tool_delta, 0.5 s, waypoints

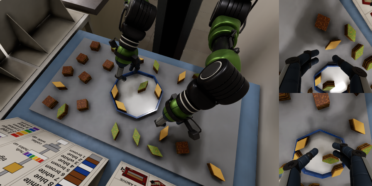R -44 501 334, 0 100 -1, 64 1 77, 37, tips 0 -28 145, 12 26 147, -12 26 147. L 107 491 134, 0 100 0, -94 0 -33, 34, tips 0 26 146, 12 -25 146, -12 -25 146. Base. Camera 587, 0 90 44, 100 0 0

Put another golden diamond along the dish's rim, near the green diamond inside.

R545597510499499457499t500500500i500500500m500500500 L500500500500500500499t500500500i500500500m500500500 B500500500
